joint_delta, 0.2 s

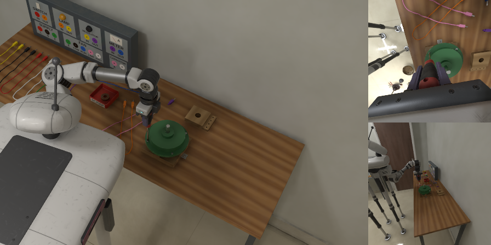R joints -41 106 64 123 62 102 7, 557 -146 214, 0 0 -100, 99 -10 0, 32. Torso joints 552. Base. Camera -461 -525 1569, 61 14 -78, 32 -94 8

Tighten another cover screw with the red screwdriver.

R503492504500504501804469 B500500500
